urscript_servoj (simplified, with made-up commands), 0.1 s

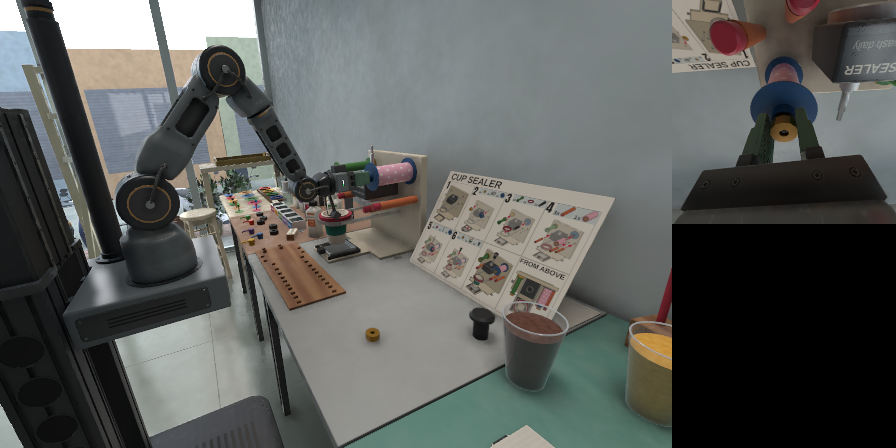R joints -9 32 123 12 -65 168, 617 57 274, 100 -2 0, 2 99 -12, 29. Torso joints 510. Base. Camera 151 -766 452, 39 87 -32, 90 -43 -7
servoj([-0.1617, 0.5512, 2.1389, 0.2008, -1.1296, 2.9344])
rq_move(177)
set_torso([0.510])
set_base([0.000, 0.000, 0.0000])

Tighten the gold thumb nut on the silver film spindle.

servoj([-0.1620, 0.5498, 2.1431, 0.2009, -1.1325, 2.9327])
rq_move(136)
set_base([0.000, 0.000, -0.0002])
